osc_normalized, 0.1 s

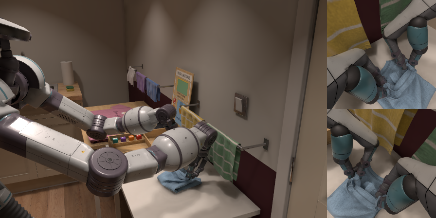R 824 -22 867, -44 1 -90, 69 65 -33, 0, tips 17 46 153, 29 62 155, 6 63 154. L 785 70 869, -29 -30 -91, -95 -1 31, 0, tips 20 -47 153, 32 -62 155, 6 -60 152. Base. Camera 564 -1111 1543, 12 94 -31, 99 -13 -1

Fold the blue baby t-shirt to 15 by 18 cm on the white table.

[0.009, 0.009, -0.037, 0.000, 0.000, 0.000, 1.00, 0.000, 0.000, 0.000, 0.000, 0.000, 0.000, 0.000, 0.000, 0.000, 0.006, 0.002, -0.037, 0.000, 0.000, 0.000, 1.00, 0.000, 0.000, 0.000, 0.000, 0.000, 0.000, 0.000, 0.000, 0.000, 0.000, 0.000, 0.000]
